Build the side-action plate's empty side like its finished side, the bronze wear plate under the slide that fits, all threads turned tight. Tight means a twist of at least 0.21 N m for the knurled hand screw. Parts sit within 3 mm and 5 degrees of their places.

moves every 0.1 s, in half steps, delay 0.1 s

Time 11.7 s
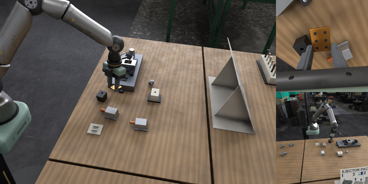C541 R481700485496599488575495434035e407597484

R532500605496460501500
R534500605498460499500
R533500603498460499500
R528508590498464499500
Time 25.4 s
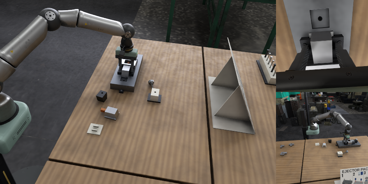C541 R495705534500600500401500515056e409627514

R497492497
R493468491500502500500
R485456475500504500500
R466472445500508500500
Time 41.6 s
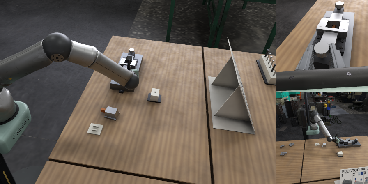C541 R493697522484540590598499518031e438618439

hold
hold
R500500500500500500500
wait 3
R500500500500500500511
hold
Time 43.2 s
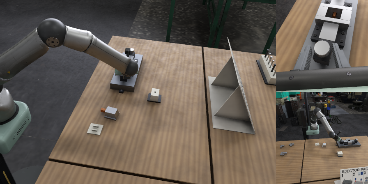C541 R493699522487567573598499518042e432610449

R499502498448500492500
R499502498450500491500
R499502498450498491500
R499502498448498492500
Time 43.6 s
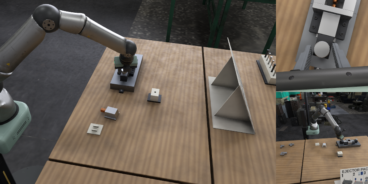C541 R493699521492590543598500518042e425604464

R499502498448500492500
R499502498449500490500
R501502498456500492500
R500502500476500496500
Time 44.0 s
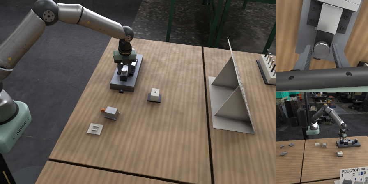C541 R493699521499600507598499519042e419605480

R499502498
hold
hold
hold
R500500500500500500483
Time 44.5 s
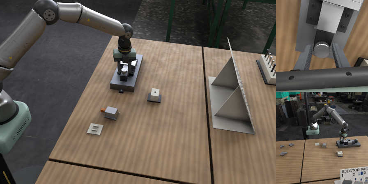C541 R493699521500600500598500518042e418606485

hold
hold
hold
R500500500500504500500
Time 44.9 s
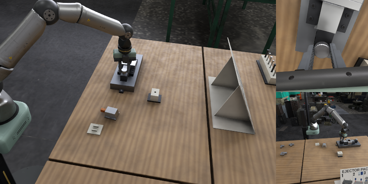C541 R493699521500600500598500518031e418606485

R500500500498538501500
R501500502498582501500
R501500502500606500500
R501500502500610500500
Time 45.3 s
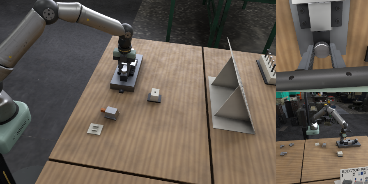C541 R493699521500600500597500477031e417607487

R501500502500610500500
R501500502499610498500
R502500501498612499500
R502500501498612501500
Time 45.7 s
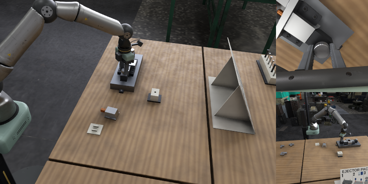C541 R493699521500600500548500412031e414608492

R502500501499610498500e485514534
R502500501499610498500
R502500501499610498500
R502500501498612499500
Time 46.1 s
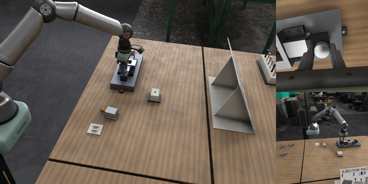C541 R493699521499600500466500406031e411611499

R502500501498612499500
R502498499499610498500
R502498499500610500500
R502498499500612500500
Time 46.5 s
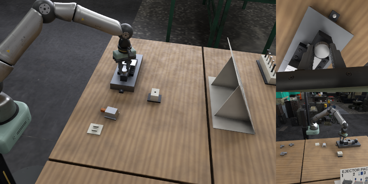C541 R493699521500600500407500464031e409614504

R502498499498612499500
R500498500498610499500e490524530
R500498500499610498500
R500498500499608498500
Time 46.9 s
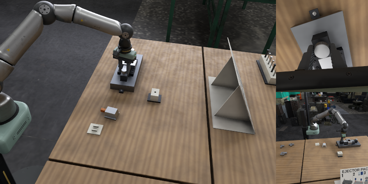C541 R493699521500600500407500536031e407618510

R500498500500572500500
R500498500500528500500
hold
hold
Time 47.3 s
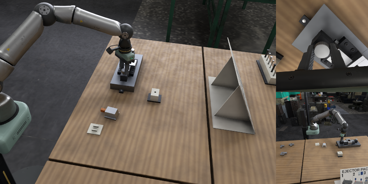C541 R493699521500600500439500579031e406621513

hold
hold
hold
R499496502
hold
hold
R501496502500500500510
R501496502500500500508
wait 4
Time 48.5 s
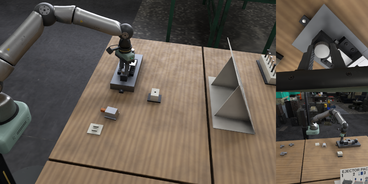C541 R493699521500600500439500579031e406621513

R500502500500482500500
R499502498500440500500
R499500498500406500500
R499500498500394500500e505482482
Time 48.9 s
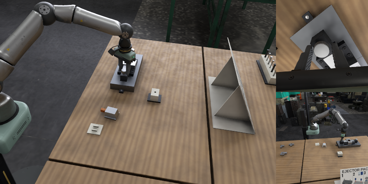C541 R493699521500600500418500557039e406620511

R500500500500390500500
R500500500500390500500
R499500498500392500500
R498500501500392500500
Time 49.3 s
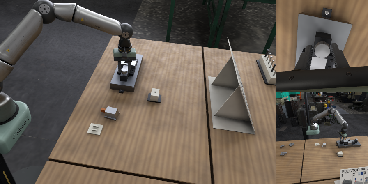C541 R493699521500600499403500477039e408615507

R500500500501390502500
R502500499501390502500
R500500500500392500500
R498498501500392500500e507488479
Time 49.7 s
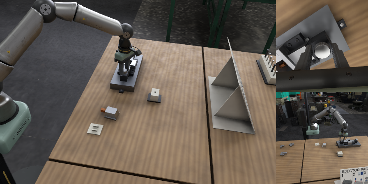C541 R493699521500600499452499412039e410612501

R500500500501390502500
R500502500501390502500
R499498498502392499500
R500498500502392499500
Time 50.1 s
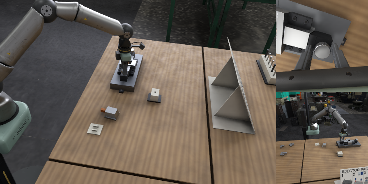C541 R493699521500600500533500406039e413609496

R500502500500392500500
R500502500500390500500
R500500500501390502500
R500500500500392500500
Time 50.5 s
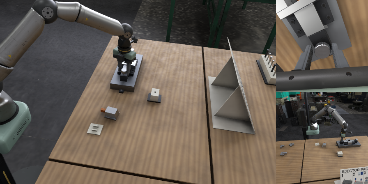C541 R493699521500600500592500461039e415607489

R500500500500392500500
R500498500500390500500
R502500499500390500500
R500500500500392500500e511498480
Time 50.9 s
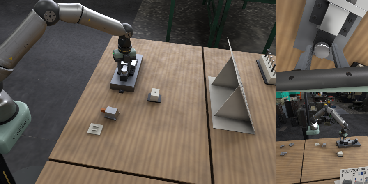C541 R493699521500600499591500542039e419606484

R500500500501392502500
R500500500501390502500
R499500498502408499500
R498500501502452499500
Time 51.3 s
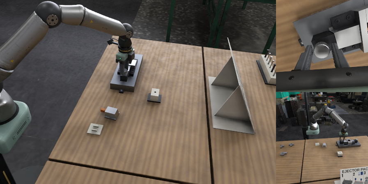C541 R493699521500600499531501595039e422606479

R500500500500486500500
hold
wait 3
R500502500
hold
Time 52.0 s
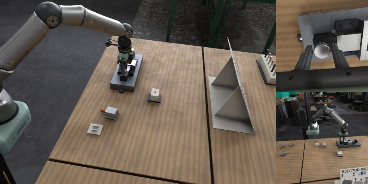C541 R493699521500600500519500598039e422606477

hold
hold
R500500500500500500486
hold
hold
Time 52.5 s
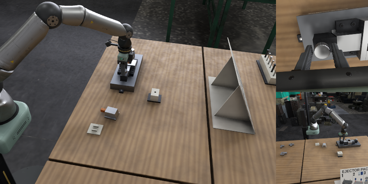C541 R493699521500600500519500598031e422606477

hold
R500500500500518500500
R500500500500560500500
R500500500500594500500
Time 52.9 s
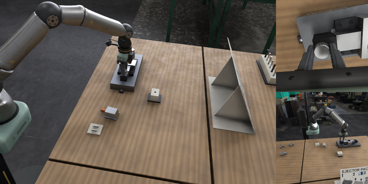C541 R493699521500600500530500595031e422606477

R500500500500608500500
R500500500500610500500
R500500500498608499500
R500500500498608499500
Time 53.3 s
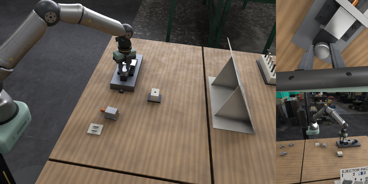C541 R493699521500600500590500544031e419606482

R500500500500610500500
R500500500500610500500
R500500500498610501500e485508534
R500500500498610501500
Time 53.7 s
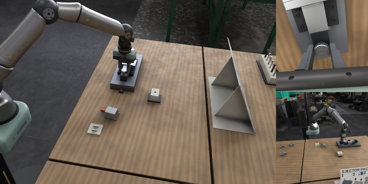C541 R493700521500600500593500462031e417607488

R500500500500608500500
R500500500499608498500
R500500500498610499500
R500500500498610501500
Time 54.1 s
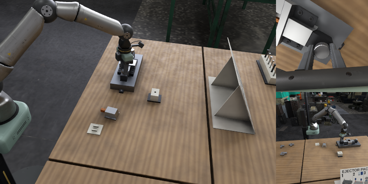C541 R493700521500600500534500406031e413608494

R500500500498608501500
R500500500498608499500
R500500500498608499500
R501500502498610501500
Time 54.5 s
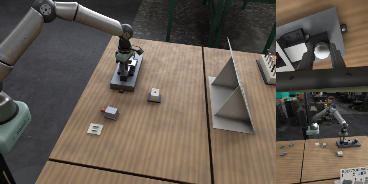C541 R493700521500600500463500407031e411611499

R501500502500610500500e486520531
R501500502499608498500
R501500502498608499500
R501500502500610500500
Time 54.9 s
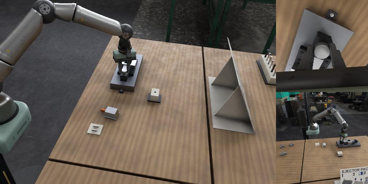C541 R493700521500600500403500475031e408615506

R501498502500610500500
R501498502500610500500
R501498502499608498500
R501498502499592498500
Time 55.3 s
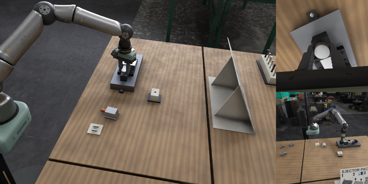C541 R493700521500600500417500556031e406619510

R501498502499550498500
hold
hold
R501498502500500500510
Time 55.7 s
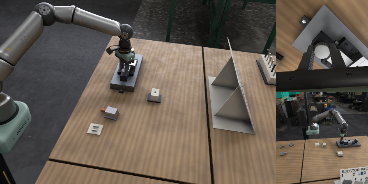C541 R493700521500600500439500579031e405621513

R501498502500500500508
hold
hold
R500502500500496500500
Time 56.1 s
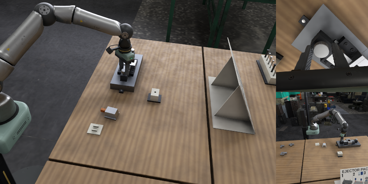C541 R493700521500600500439500579039e406621513

R500502500500462500500e501498498
R501500498500418500500
R499500498500396500500
R500500500500390500500
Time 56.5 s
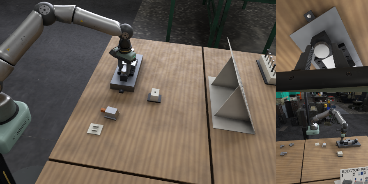C541 R493700521500600500418500557039e406620512

R500500500500390500500
R502500499502392499500
R500500500501392502500
R500500500501390502500e509488481
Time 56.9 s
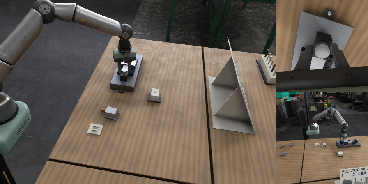C541 R493700521500600500405500467039e408615506

R500500500500390500500
R500498500500392500500
R500500500500392500500
R500500500501390502500
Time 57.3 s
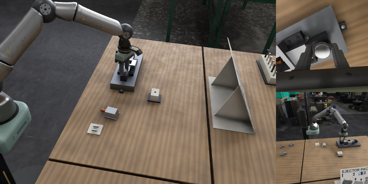C541 R493700521500600499461500408039e410612501

R500500500501390502500
R499500498500392500500
R500500500502392499500
R500500500501390502500
